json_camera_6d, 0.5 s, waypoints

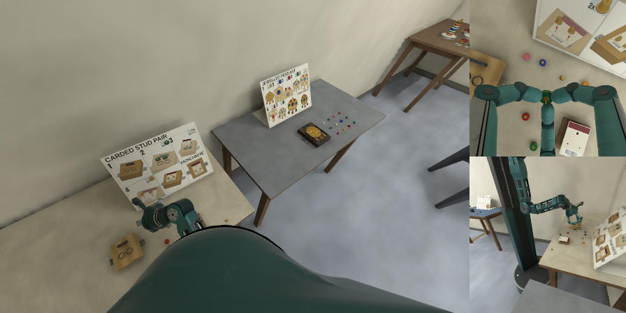R -321 242 725, -40 23 89, 85 -27 45, 15, tips 0 -18 136, 13 7 136, -13 7 136. Base. Camera 852, 0 -59 -81
{"arm": {"position": [-0.321, 0.242, 0.725], "rotation": [-0.345, -0.935, 0.086, 0.850, -0.271, 0.452], "gripper": 0.015, "thumb": [0.000, -0.018, 0.136], "index": [0.013, 0.007, 0.136], "middle": [-0.013, 0.007, 0.136]}, "base": [0.000, 0.000, 0.000]}

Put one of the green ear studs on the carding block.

{"arm": {"position": [-0.380, 0.305, 0.693], "rotation": [-0.603, -0.742, 0.292, 0.772, -0.450, 0.449], "gripper": 0.000, "thumb": [0.000, -0.015, 0.134], "index": [0.011, 0.004, 0.135], "middle": [-0.010, 0.004, 0.135]}, "base": [0.000, 0.000, 0.000]}
